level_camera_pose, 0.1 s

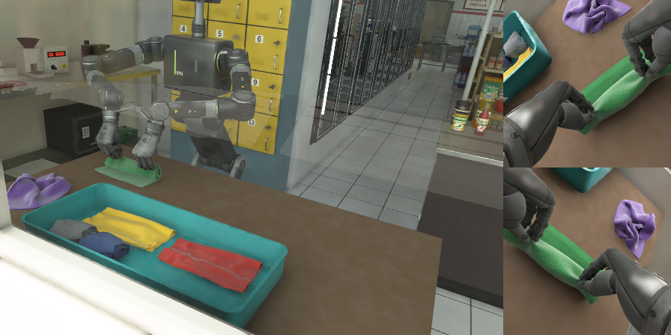R -472 601 1482, 25 93 28, -31 35 -88, 0, tips 16 36 126, 22 50 125, 6 52 127, -12 47 122, -28 49 109. L -344 602 1412, 10 92 37, 55 -36 75, 0, tips 15 -36 125, 21 -52 126, 5 -50 125, -13 -47 122, -28 -49 110. Base. Camera 1463, 3 38 92, 100 -9 0
R382650620525593528469535412000t500500500i500500500m500500500r500500500l500500500 L414650603510592537555464575000t500500500i500500500m500500500r500500500l500500500 B500500500

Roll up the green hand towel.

R380651617529588538471546416000t504542478i497480490m498486493l500501500 L412652600515587547553453571000t505462480i498521490m500509495r500499500
